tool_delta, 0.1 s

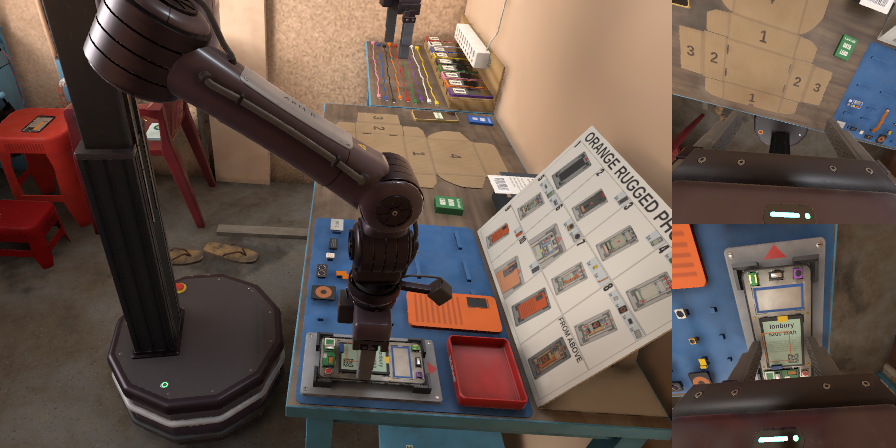R 76 570 445, 0 100 0, -4 0 -100, 59. L 149 293 1055, 0 100 0, 16 0 -99, 110. Base. Camera 607, 4 60 80, 100 -6 0

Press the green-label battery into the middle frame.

R502487483500500500510 L500500500 B500500500
